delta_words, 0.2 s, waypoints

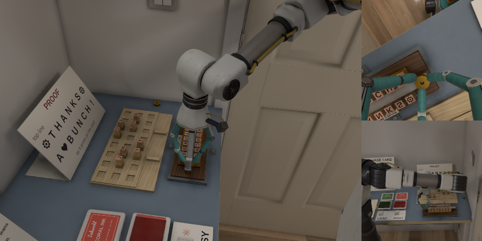R 53 632 577, 0 100 -3, -91 -2 -40, 20, tips 0 -16 199, 14 9 199, -14 8 199. Base. Camera 691, 3 64 77, 100 -5 0

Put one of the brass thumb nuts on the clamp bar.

R right 1 down 1 cw 57 close 15t501511497i483493494m515490494 B500500500
